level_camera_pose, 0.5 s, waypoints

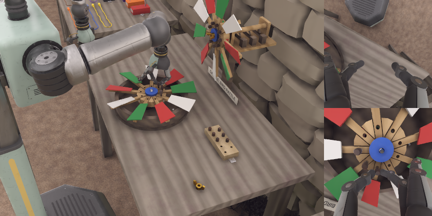R -10 942 1339, -6 100 3, -91 -6 40, 9, tips 0 -15 144, 23 84 143, 0 12 146, -23 81 144. L -353 907 1501, 4 100 -5, -70 6 71, 65, tips 0 42 145, 23 -103 129, 0 -41 146, -23 -102 129. Base. Camera 1049, 0 63 77, 100 -1 0
R498735585494600503409494540009t500500500i500500500m500500500r500500500 L412727625504600495430506571065t500500500i500500500m500500500r500500500 B500500500

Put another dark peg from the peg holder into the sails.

R498735585494600503409493540012t500499500i500498501m500502500 L412727625504600495430506571066
